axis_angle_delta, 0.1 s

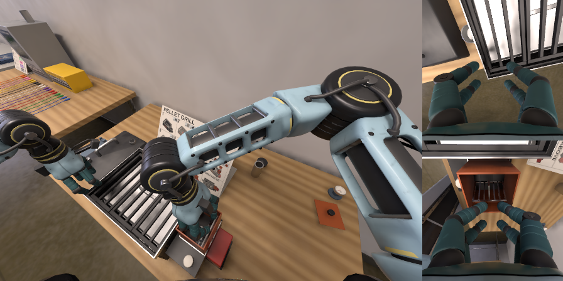R 239 20 257, -10 -26 -96, 87 -49 4, 15, tips 19 -16 131, 19 16 131, -19 15 131, -19 -19 132. L 352 390 240, 0 0 -100, -72 -70 0, 44, tips 19 30 131, 19 -30 131, -19 -30 131, -19 30 131. Base. Head 0 47. Camera 132 3 662, 68 0 -73, 0 -100 0

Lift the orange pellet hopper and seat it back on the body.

right position: 1.4 -4.0 2.6; rotation: 0.08 -0.05 -1.00 8.4; gripper: 1.6; thumb: 0.0 0.0 0.0; index: 0.0 0.0 0.0; middle: 0.0 0.0 0.0; ring: 0.0 0.2 0.0
left position: 0.0 0.0 0.0; gripper: 4.4; thumb: 0.0 -0.1 0.0; index: 0.0 0.0 0.0; ring: 0.0 0.0 0.0
base: 0.0 0.0 0.0
